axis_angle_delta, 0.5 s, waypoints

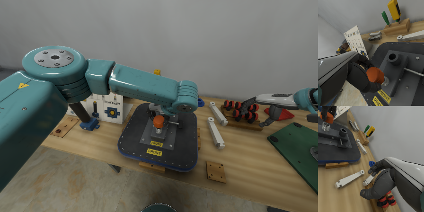R 440 -376 1011, 0 0 -100, 92 39 0, 54, tips 15 12 124, 24 81 126, 7 82 125. L 461 5 964, 0 0 -100, -62 -79 0, 46, tips 15 -13 124, 24 -75 125, 6 -74 126. Base. Camera 161 1 1339, 72 1 -69, 1 -100 0

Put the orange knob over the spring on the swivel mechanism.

right position: 0.0 0.0 0.0; gripper: 5.4; thumb: 0.0 0.0 0.0; index: 0.0 0.0 0.0; middle: 0.0 0.0 0.0
left position: 0.0 0.0 -1.4; rotation: 0.03 0.00 -1.00 6.7; gripper: 3.2; thumb: 0.2 -2.7 -0.6; index: -0.1 1.5 -0.3; middle: -0.1 1.5 -0.5
